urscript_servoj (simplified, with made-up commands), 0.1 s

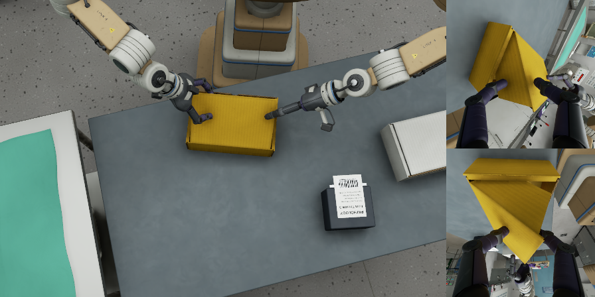R joints 95 40 -95 97 -59 21 -25, 415 -142 153, -3 54 -84, -100 3 5, 39, tips 0 -28 145, 0 27 146. L joints 90 37 -107 105 -23 4 -81, 425 34 143, 16 -77 -62, 45 -51 74, 46, tips 0 31 146, 0 -31 146. Torso joints 515. Base. Camera 807 -81 1280, -24 -2 -97, -6 100 0
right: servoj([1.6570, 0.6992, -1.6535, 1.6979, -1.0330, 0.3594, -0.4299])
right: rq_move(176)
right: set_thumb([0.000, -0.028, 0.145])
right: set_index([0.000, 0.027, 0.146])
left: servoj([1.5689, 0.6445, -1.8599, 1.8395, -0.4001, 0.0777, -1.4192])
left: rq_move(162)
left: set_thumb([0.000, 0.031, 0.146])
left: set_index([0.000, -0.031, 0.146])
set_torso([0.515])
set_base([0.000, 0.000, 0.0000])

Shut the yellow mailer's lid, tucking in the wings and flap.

right: servoj([1.6554, 0.6980, -1.6558, 1.6921, -1.0355, 0.3650, -0.4333])
right: rq_move(200)
right: set_thumb([0.000, -0.027, 0.145])
right: set_index([0.000, 0.028, 0.146])
left: servoj([1.5699, 0.6409, -1.8584, 1.8373, -0.4015, 0.0775, -1.4165])
left: set_index([0.000, -0.032, 0.146])
set_base([0.000, 0.000, 0.0001])
